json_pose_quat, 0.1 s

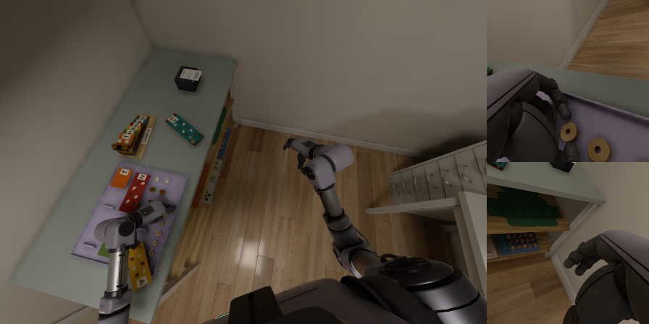R 410 -300 146, 0 0 -100, 99 15 0, 88, tips 15 -4 125, 25 98 125, 5 99 125, -11 40 66, -27 37 59. L 361 310 2, 0 0 -100, -44 90 0, 15, tips 15 -25 108, 23 -68 110, 5 -43 75, -11 -40 66, -27 -37 59. Base. Head -17 69. Camera 213 -16 784, 35 -11 -93, -29 -96 0
{"right": {"position": [0.410, -0.300, 0.146], "rotation": [0.001, -0.652, -0.759, 0.001], "gripper": 0.088, "thumb": [0.015, -0.004, 0.125], "index": [0.025, 0.098, 0.125], "middle": [0.005, 0.099, 0.125], "ring": [-0.011, 0.040, 0.066], "little": [-0.027, 0.037, 0.059]}, "left": {"position": [0.361, 0.310, 0.002], "rotation": [0.001, -0.228, 0.974, 0.001], "gripper": 0.015, "thumb": [0.015, -0.025, 0.108], "index": [0.023, -0.068, 0.110], "middle": [0.005, -0.043, 0.075], "ring": [-0.011, -0.040, 0.066], "little": [-0.027, -0.037, 0.059]}, "base": [0.000, 0.000, 0.000], "head": [-0.299, 1.201]}

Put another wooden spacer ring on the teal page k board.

{"right": {"index": [0.026, 0.098, 0.125]}, "left": {"position": [0.361, 0.309, 0.002], "index": [0.023, -0.067, 0.110]}, "head": [-0.296, 1.201]}
